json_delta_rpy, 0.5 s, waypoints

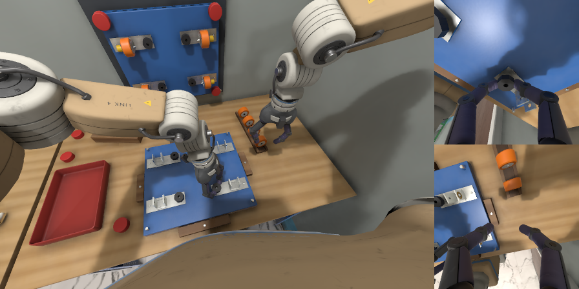R 349 -252 148, 0 0 -100, -28 -96 0, 45, tips 0 -31 146, 0 30 146. L 272 -64 52, -19 -18 -97, 76 -64 -3, 22, tips 0 18 144, 0 -20 145. Base. Camera 91 -21 554, 56 -14 -81, -25 -97 0

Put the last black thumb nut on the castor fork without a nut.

{"right": {"position": {"x": 0.1, "y": 0.1, "z": 0.0}, "rotation": {"roll": -0.1, "pitch": 0.0, "yaw": 0.0}, "thumb": {"thumb_x": 0.0, "thumb_y": 0.0, "thumb_z": 0.1}, "index": {"index_x": 0.0, "index_y": 0.8, "index_z": 0.0}}, "left": {"position": {"x": 0.1, "y": 1.4, "z": 13.2}, "rotation": {"roll": 0.2, "pitch": 0.1, "yaw": 0.0}, "grip": 0.23, "thumb": {"thumb_x": 0.0, "thumb_y": 3.8, "thumb_z": 0.4}, "index": {"index_x": 0.0, "index_y": -3.2, "index_z": 0.3}}}
